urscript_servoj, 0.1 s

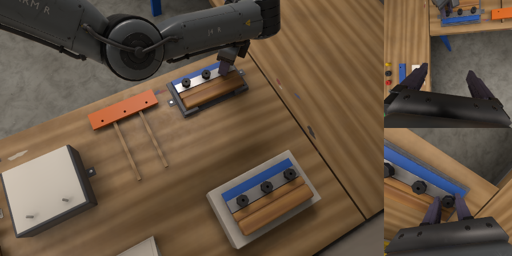R joints 43 25 -29 50 -83 -52 138, 558 -312 909, 0 0 -100, 76 65 0, 35. L joints 81 23 -86 90 -66 -6 -129, 529 -16 1107, 13 -40 -91, -96 18 -21, 94. Torso joints 579. Base. Camera 225 -660 1552, 21 30 -93, 89 -46 5
servoj([0.7547, 0.4362, -0.5104, 0.8795, -1.4409, -0.9154, 2.4010]) # right
rq_move(160) # right
servoj([1.4073, 0.3957, -1.5021, 1.5689, -1.1478, -0.0986, -2.2562]) # left
rq_move(0) # left
set_torso([0.579])
set_base([0.000, 0.000, 0.0000])

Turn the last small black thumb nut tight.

servoj([0.7706, 0.4506, -0.5624, 0.8818, -1.4355, -0.8722, 2.1781]) # right
set_base([0.000, 0.000, 0.0002])
